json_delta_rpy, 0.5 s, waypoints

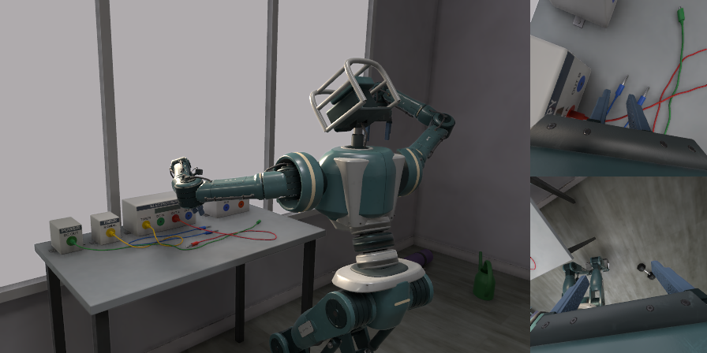R 361 -421 364, 0 0 -100, 0 -100 0, 110. L 545 338 81, 13 -36 -92, -94 -34 0, 30. Base. Camera -938 896 562, 85 -49 -21, -50 -87 2

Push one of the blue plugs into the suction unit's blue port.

{"right": {"position": {"x": 0.0, "y": 0.0, "z": 0.1}}, "left": {"position": {"x": -4.6, "y": -13.2, "z": -28.3}, "rotation": {"roll": 0.1, "pitch": -0.4, "yaw": -16.4}}}
